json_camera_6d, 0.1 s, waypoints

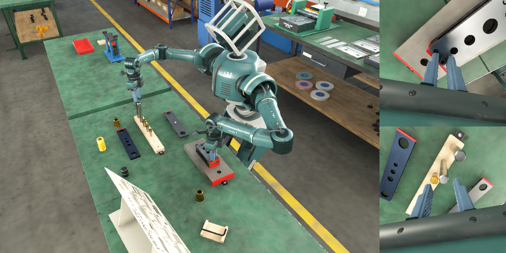R -294 -163 1679, 4 80 60, 30 -58 75, 36. L 113 143 1423, 4 80 60, 40 -57 72, 15. Base. Camera 1067, -4 -79 -61
{"right": {"position": [-0.294, -0.163, 1.679], "rotation": [-0.953, -0.152, 0.263, 0.301, -0.585, 0.753], "gripper": 0.036}, "left": {"position": [0.113, 0.143, 1.423], "rotation": [-0.916, -0.212, 0.342, 0.400, -0.567, 0.720], "gripper": 0.015}, "base": [0.000, 0.000, 0.000]}

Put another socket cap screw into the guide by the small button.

{"right": {"position": [-0.295, -0.163, 1.680], "rotation": [-0.953, -0.152, 0.263, 0.301, -0.585, 0.753], "gripper": 0.036}, "left": {"position": [0.113, 0.143, 1.423], "rotation": [-0.919, -0.213, 0.333, 0.394, -0.566, 0.724], "gripper": 0.022}, "base": [0.000, 0.000, 0.000]}
